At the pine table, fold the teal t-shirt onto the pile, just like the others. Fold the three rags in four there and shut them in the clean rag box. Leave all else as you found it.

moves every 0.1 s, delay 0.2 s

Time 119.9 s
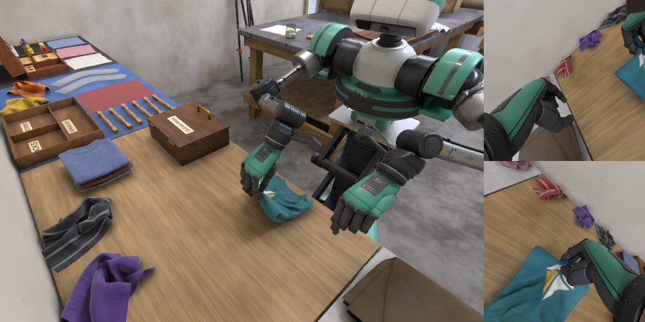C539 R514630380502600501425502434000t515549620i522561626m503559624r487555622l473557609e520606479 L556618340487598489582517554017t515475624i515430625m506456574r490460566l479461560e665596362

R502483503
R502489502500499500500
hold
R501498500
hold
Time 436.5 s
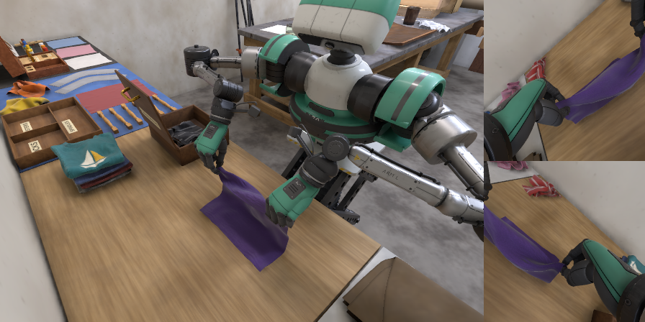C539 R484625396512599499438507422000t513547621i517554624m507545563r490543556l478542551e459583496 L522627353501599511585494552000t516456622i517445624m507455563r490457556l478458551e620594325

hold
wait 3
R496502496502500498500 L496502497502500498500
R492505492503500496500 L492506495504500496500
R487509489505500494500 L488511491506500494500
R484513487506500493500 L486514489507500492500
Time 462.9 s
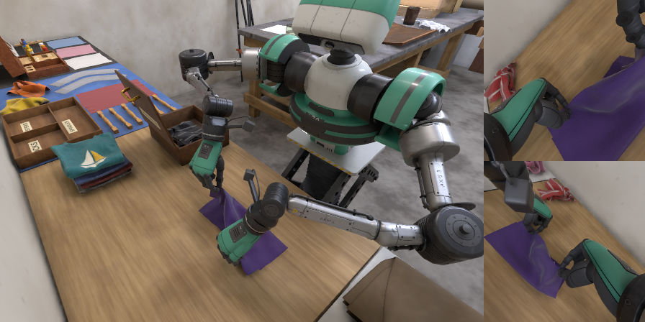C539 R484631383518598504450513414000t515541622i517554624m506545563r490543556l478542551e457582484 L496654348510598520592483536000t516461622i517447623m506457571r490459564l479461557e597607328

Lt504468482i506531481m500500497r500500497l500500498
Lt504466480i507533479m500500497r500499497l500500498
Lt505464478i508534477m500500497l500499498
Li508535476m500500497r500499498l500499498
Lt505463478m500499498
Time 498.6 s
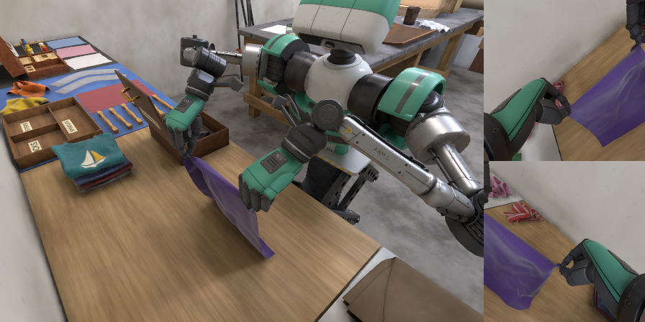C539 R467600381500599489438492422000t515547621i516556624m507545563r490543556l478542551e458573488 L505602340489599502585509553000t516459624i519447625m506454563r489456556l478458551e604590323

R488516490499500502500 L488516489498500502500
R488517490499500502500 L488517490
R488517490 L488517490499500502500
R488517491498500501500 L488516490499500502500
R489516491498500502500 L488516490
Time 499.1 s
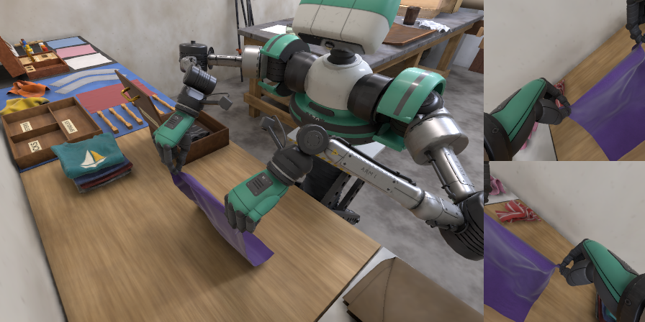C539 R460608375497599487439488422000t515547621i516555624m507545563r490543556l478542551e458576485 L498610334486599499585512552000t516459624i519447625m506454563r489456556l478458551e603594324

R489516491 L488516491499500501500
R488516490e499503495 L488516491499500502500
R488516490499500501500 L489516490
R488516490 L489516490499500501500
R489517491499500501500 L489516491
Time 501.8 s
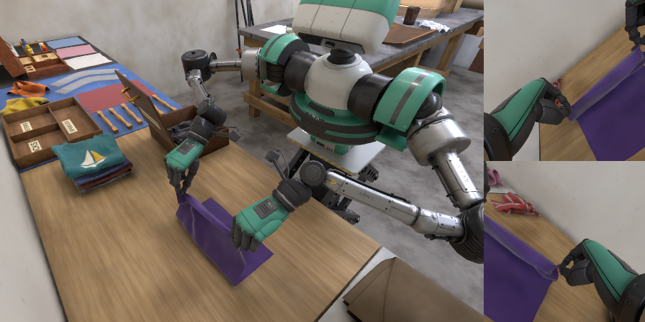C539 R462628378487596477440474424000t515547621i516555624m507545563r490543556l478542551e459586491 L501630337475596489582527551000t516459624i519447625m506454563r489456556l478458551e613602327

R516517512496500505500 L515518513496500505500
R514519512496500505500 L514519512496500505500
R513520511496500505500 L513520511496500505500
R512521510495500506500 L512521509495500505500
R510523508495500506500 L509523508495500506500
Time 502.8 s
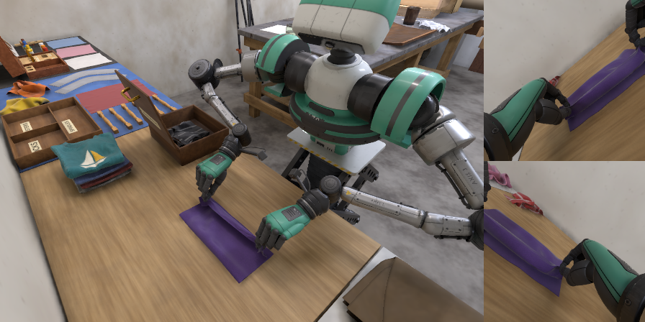C539 R475649389470588463447452430000t515547621i516555624m507545563r490543556l478542551e463598500 L513650349459588475576548544000t516459624i519447625m506454563r489456556l478458551e628609333

L500500500
hold
hold
R501499501 L502499502
R503499503 L504498503
R505499505501500500500 L506498505501500499500
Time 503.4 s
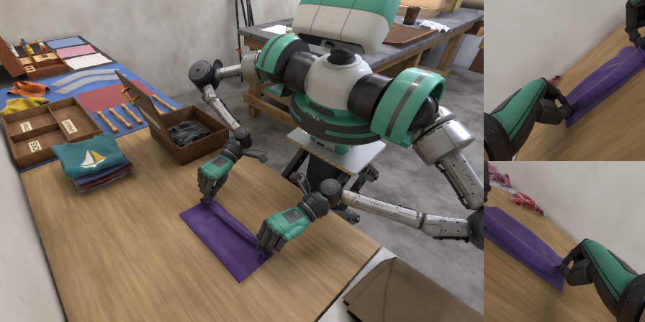C539 R475650389470587462447451431000t515547621i516555624m507545563r490543556l478542551e463599500 L514652349458587474575549544000t516459624i519447625m506454563r489456556l478458551e628610333

R507499506 L508499506
R508500507501499499500 L508501506501500499500
R507502507 L507502506501500499500
R506504505501500499500 L505503505501500499500
R505504503 L504503503501500499500
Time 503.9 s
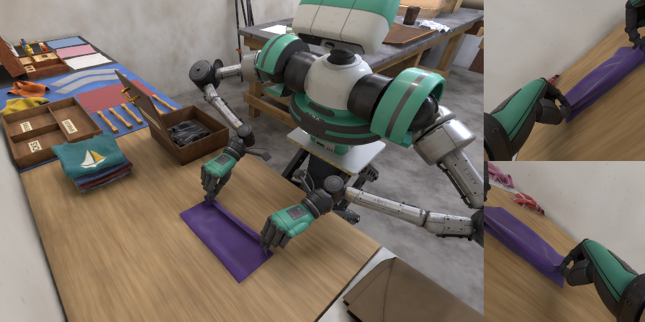C539 R478650392470588462447452430000t515547621i516555624m507545563r490543556l478542551e464599501 L517652352459588475576548544000t516459624i519447625m506454563r489456556l478458551e630609334

hold
R501500501
L500500501
hold
hold
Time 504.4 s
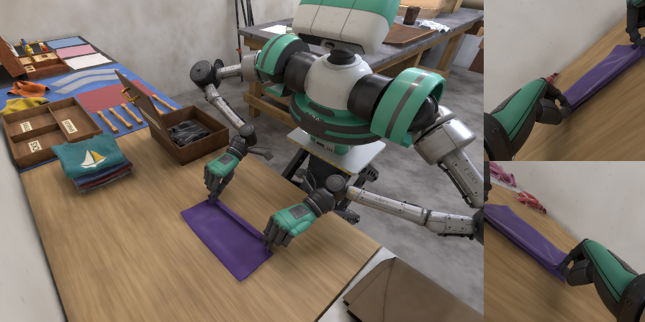C539 R480651394471588463447453429000t515547621i516555624m507545563r490543556l478542551e464600502 L519653353460589476576546545000t516459624i519447625m506454563r489456556l478458551e631609334

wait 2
R498495498 L498495498
R495490496 L495490497
R492485493500500499500 L492485495
R490483491 L490482493
R489482490 L488482491
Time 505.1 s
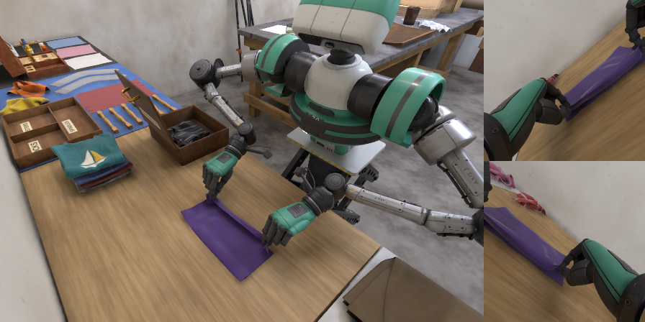C539 R479649393471589463447454429000t515547621i516555624m507545563r490543556l478542551e464599502 L517651352460589476576546545000t516459624i519447625m506454563r489456556l478458551e630609334

R489482489e496491494 L487482491
R487482489e496489493 L487482490
R486482488500500499500 L487482489500500499500
R485483488 L486483488501500499500
R485483488501500499500 L485483487501501499500
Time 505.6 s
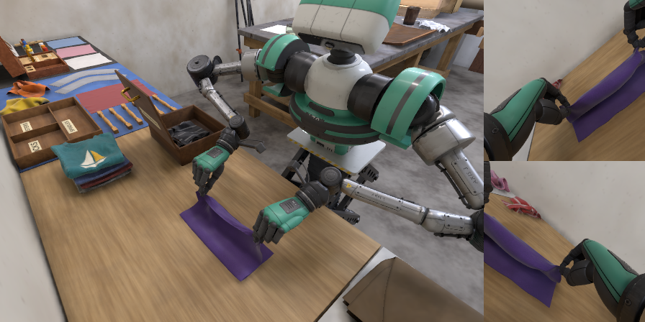C539 R473639387472589464447454429000t515547621i516555624m507545563r490543556l478542551e462594500 L511641347461589476576546545000t516459624i519447625m506454563r489456556l478458551e626607331

R484485487501500499500 L484486487
R484489486501500499500 L484489486501500499500e487496495
R483494485 L483493485e486497496
R481497485 L481496484
R478498483 L479499483
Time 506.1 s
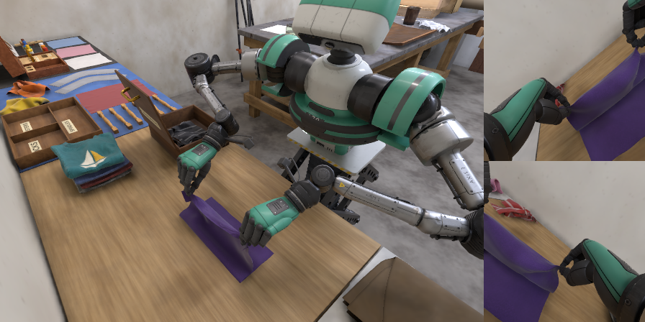C539 R465632380474590465446457428000t515547621i516555624m507545563r490543556l478542551e460591496 L503634340462590478578543546000t516459624i519447625m506454563r489456556l478458551e620605329

R477500482 L478500481
R478500482e497497486 L478500482
R481500484 L481499484t502477490i502521490
R488499490 L488499490t502478490i502520490
R497499498 L497499497499500501500t502480491i502519491
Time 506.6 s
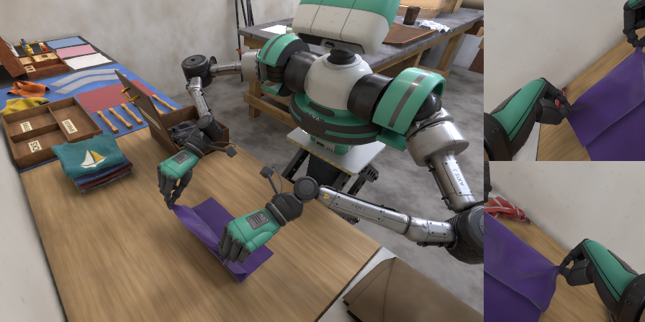C539 R453632370474590465446457428000t515547621i516555624m507545563r490543556l478542551e459590489 L492634330463590479578543546000t516459624i519447625m506454563r489456556l478458551e612606328

R508496507498500501500 L508496507498500502500
R517495514498500502500 L518495514498500502500
R521497517498500503500 L522497517498500502500
R521500517498500503500 L521500517498500503500
R519505516497500503500 L519506516498500503500e515499502
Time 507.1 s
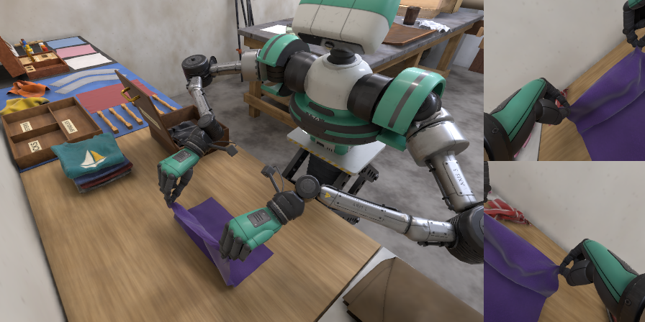C539 R456630372472589464447454429000t515547621i516555624m507545563r490543556l478542551e459590490 L494632332461589476577546545000t515459624i518447625m506454563r489456556l478458551e613606328

R518510515497500503500 L517510515497500503500
R517512514497500503500e504506508 L516512514497500503500
R516512513498500503500 L516513514498500503500
R515515512498500503500 L515515513498500503500
R514518512498500503500 L513518512498500503500
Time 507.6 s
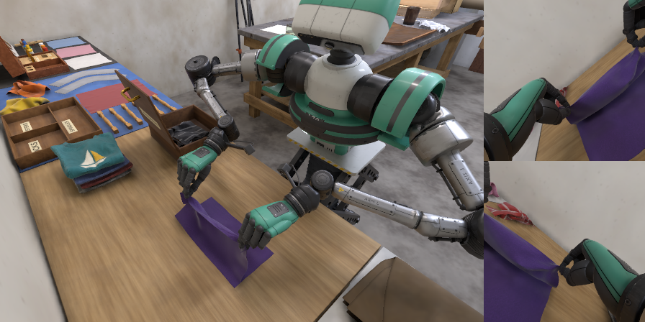C539 R465634380467585459449448432000t515547621i516555624m507545563r490543556l478542551e461593497 L503636340456585472574552542000t515459624i518447625m506454563r489456556l478458551e621607330

R512519510498500502500 L511519510498500502500
R510520509498500502500 L510520508499499502500
R509521508 L509521507499499502500
R508521507499500501500 L508521507499500501500
R507517505 L507517506
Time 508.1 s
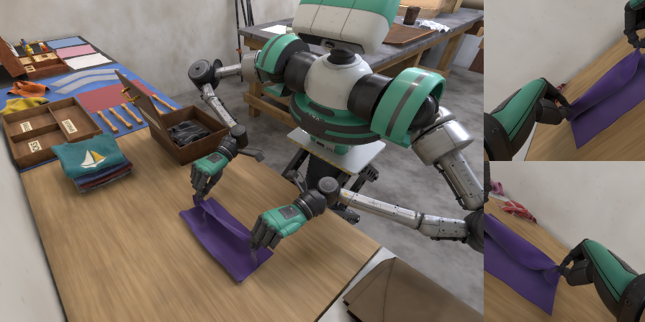C539 R471644386464582456451443434000t515547621i516555624m507545563r490543556l478542551e463598500 L509646346452582469571557541000t515459624i518447625m506454563r489456556l478458551e627610333

R505512504 L505512504
R503506502e499500498 L503506502
hold
hold
hold
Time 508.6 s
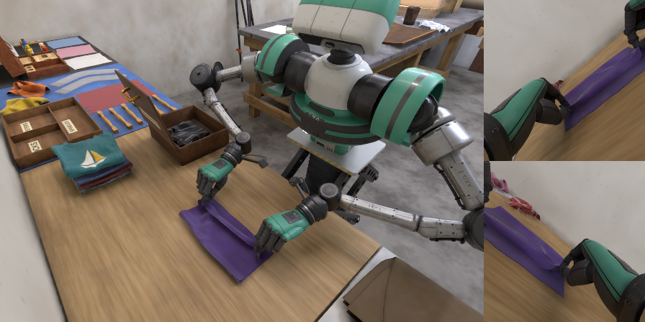C539 R474651388464582455452442434000t515547621i516555624m507545563r490543556l478542551e464602500 L512653349452582468571558540000t515459624i518447625m506454563r489456556l478458551e629613335

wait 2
Rt506531481i508465478m500500501r500500501 Lt502482492i502517492m500501501r500501500
R500500501501500500500t503515493i504479491m500498503r500499504l501499503 L500500499501500499500t501491496i500509496m500499503r501502503l501502502
R500500501502500499500t500495501i500498499m500497507r500498509l501497505 Lt500502500i499498500m500503507r501503507l500501504
R500499501502500498500t500488503i499505502m500499510r500499506l500498504 L500499500502500498500t501505501i499495501m500501506r500502508l501501505
R501499501502500498500t501484503i499509502r500500502 L501499501502500497500t502509501i499491501l500501504
R503499502502500497500t501489502i499506501r500500502l500500502 L502498501502500497500t501506501i499494501m500500502l500500502
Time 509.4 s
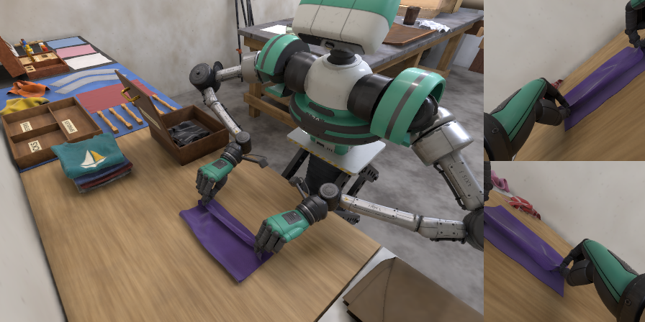C539 R474651388464583457451444433000t515544622i516555624m507543566r490541560l479540554e464601500 L512653348452582469572557541000t514460624i516446625m506455566r490459559l478460553e629613335

R505498504504501496500i499505500 L504498503503500496500t500507500i499494500m500500502r500500502l500500502
R506497506505501494500t500500499i500501500 L506498505505500494500t500501500i500499500m500500502
R509497507507500491500t500498500i500503500r500499501l501500502 L509497508508500491500t500504500i500496500m500500502l500500502e499489494
R511496509510500488500t500499500i500501500r500499501 L511496509510500489500t500501500i500498500m500500502
R508492507511500488500t500497500i500503499 L508492507510500487500t500504500i500496500m500500502
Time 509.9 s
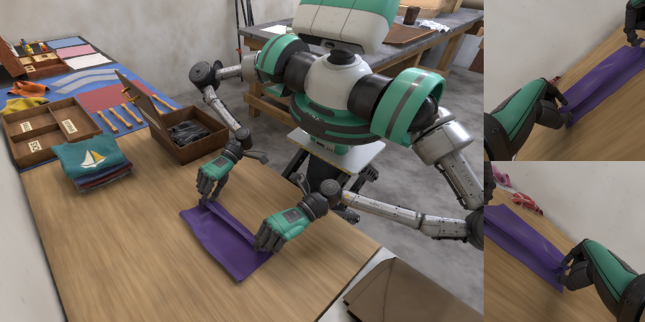C539 R476651390469587462447451430008t515530625i515563626m507543574r490541565l478539558e464600500 L514652350458587474575549544008t515469625i515438625m506456572r490460566l478460558e629611334

R504487503510500488500i500502500l500500501 L504487504510501487500t500501500i500499500l501501501
R501483500510500488500t500496500i500504500 L501483501510501488500t500504500i500496500
R499481499510500488500 L499481499510500488500t500502500i500498500
R497478497510500488500t500496500i500504500 L497478497509500488500t500504500i499496500
R496476496509500489500t500498500e494482491 L496476496508500489500t500501500i499498500
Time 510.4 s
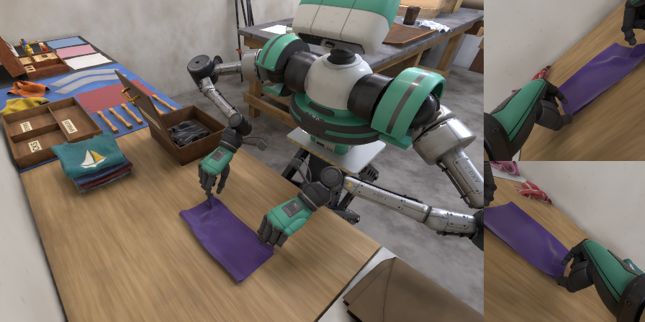C539 R479646393489597479440477424013t515527624i515567625m507543574r490540566l479539560e462593500 L518648353478597492583523551013t515473625i516434626m506456574r490460566l479461560e626605331

R497478496507500491500t500498500i500503500 L496478497507500491500t500503500i500497500
R498483497505500493500 L497483498506501494500i500498500
R499490499503500496500 L498490499503501497500
Rt500499500 L500497500501500499500
hold
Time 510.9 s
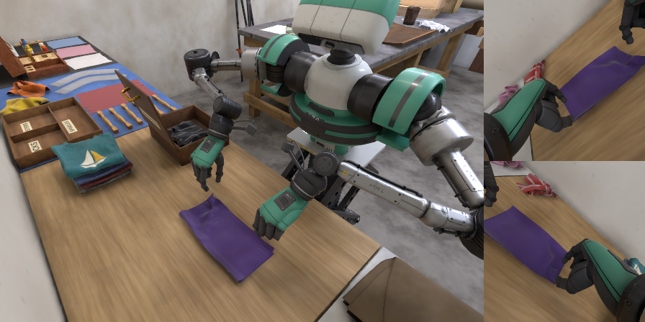C539 R478635392505600494438498422019t515523624i516571625m507543574r490540566l479539560e460586496 L516637352494600507585502552019t515477625i515429626m506456574r490460566l479461560e618602327

hold
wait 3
R500501500
hold
hold
hold
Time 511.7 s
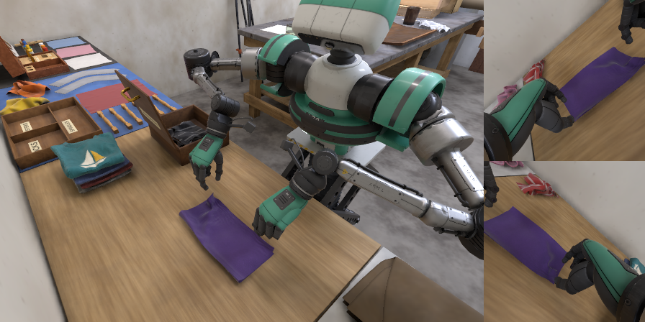C539 R478634392506600495438500422020t515522624i515572625m507543574r490540566l479539560e460586496 L516636352495600507585500552020t515477625i515429626m506456574r490460566l479461560e618602327

R501499497500497500500 L502497496
R503499493500493500500 L505494491
R505498488500488500500 L508490486499501500500
R507498484500485500500 L510488483499502500500
R508498482500484500500 L510487481500502501500
R508498482500484500500 L510487481500502501500
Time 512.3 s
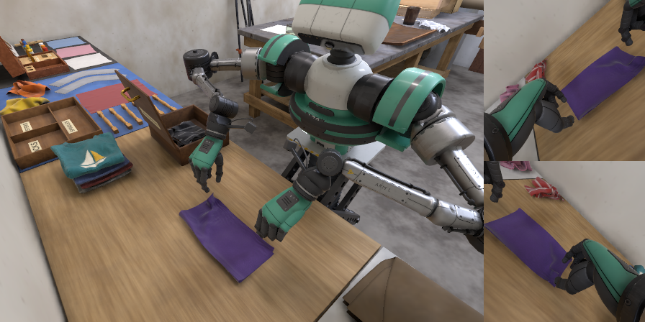C539 R480634389507600496446500416020t515522624i515572625m507543574r490540566l479539560e459586494 L518634349495600507585501552020t515477625i515429626m506456574r490460566l479461560e621599327

R508498482500483500500 L509487481
R509499481500483500500e497497484 L509487482499501500500
R509500480499484500500 L509488482499502500500
R510500480499484500500 L508489482
R511500480500483500500 L508489482500501501500
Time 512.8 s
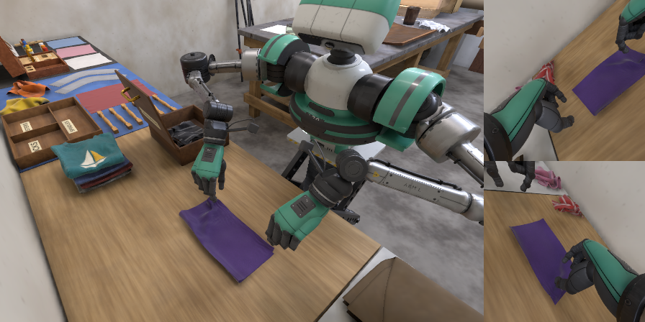C539 R484633380507600498474500404020t515522624i515572625m507543574r490540566l479539560e458586486 L524627339494600506587502549020t515477625i515429626m506456574r490460566l479461560e631592328

R511499479500483500500 L508489482500502501500
R511500478500484500500 L507489482
R511501478500484500500 L507489483499502500500
R512502477499484500500 L506490483
R514503475499484500500 L506490483500502501500
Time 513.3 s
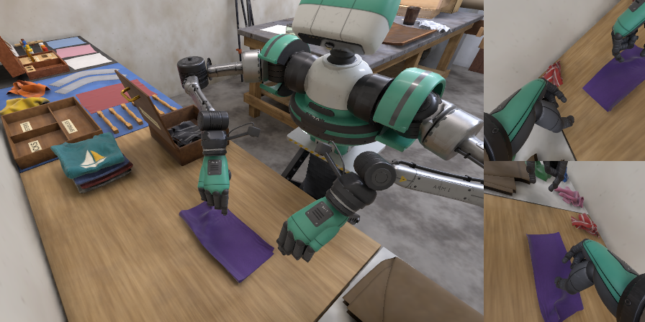C539 R490633369507600501504500400020t515522624i515572625m507543574r490540566l479539560e458586474 L528621329493600506588503547020t515477625i515429626m506456574r490460566l479461560e637586331

R515504474500483500500e505502469 L505491484500502501500
R515506473500483500500e507502468 L505491484
R515507473499484500500 L505491483499502500500
R515509474499484500500 L505490483
R514510476499484501500 L505491483500502500500
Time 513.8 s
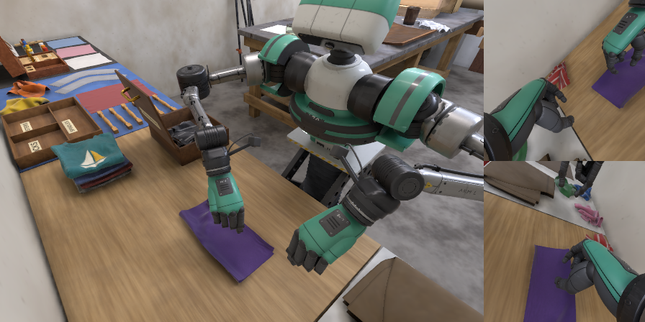C539 R498635356506600503534500406020t515522624i515572625m507543574r490540566l479539560e460588458 L532616320493600505590504544020t515477625i515429626m506456574r490460566l479461560e641583332

R513511477499484501500 L504491483500502500500
R513516480500485500500 L504490482499502501500
R511521482500488500500 L505490482499503501500
R509522486499492500500 L504492484499503501500
R506519491499494500500 L503494489499502501500
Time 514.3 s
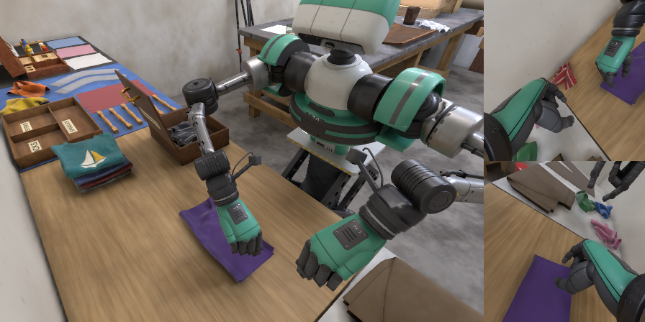C539 R506642343504600504559501419020t515522624i515572625m507543574r490540566l479539560e468593442 L534611311493600504591505540020t515477625i515429626m506456574r490460566l479461560e642582333

R503511496 L501497495
hold
L500500500
hold
R500501501
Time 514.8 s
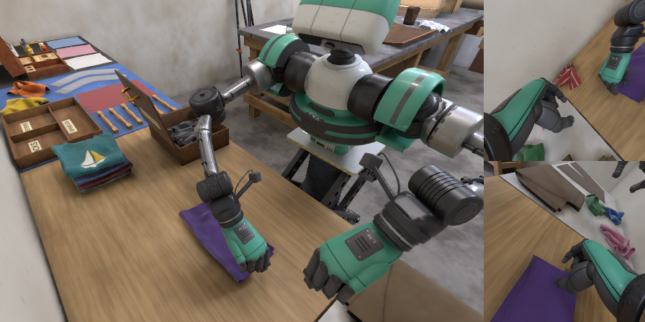C539 R509650339504600504567500425020t515522624i515572625m507543574r490540566l479539560e473598436 L536608306492600503593507537020t515477625i515429626m506456574r490460566l479461560e642581333

R499503501
R499505501501500501500
R499506502
R500506502501500501500
R499504501
